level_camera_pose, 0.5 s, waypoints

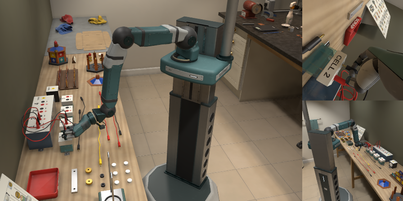R -406 844 1133, -94 31 14, -15 0 -99, 0, tips 18 37 105, 19 57 106, 6 45 63. Base. Camera 947, 1 50 86, 100 -1 0
R399711533406531514485500401000t500500500i500500500m500500500 B500500500

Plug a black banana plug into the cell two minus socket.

R399714534406531514486500401000t502518490i505480484
